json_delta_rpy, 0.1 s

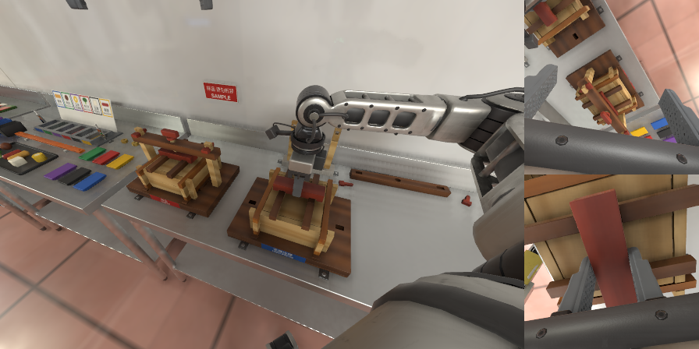R 375 -262 152, 0 -1 -100, 71 -71 0, 35. L 402 -38 504, 0 0 -100, 0 100 0, 110. Base. Head -25 42. Camera 116 -36 490, 67 -32 -67, -42 -91 0

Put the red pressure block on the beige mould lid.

{"right": {"position": {"x": 0.0, "y": 0.3, "z": -1.3}, "grip": 0.23}}
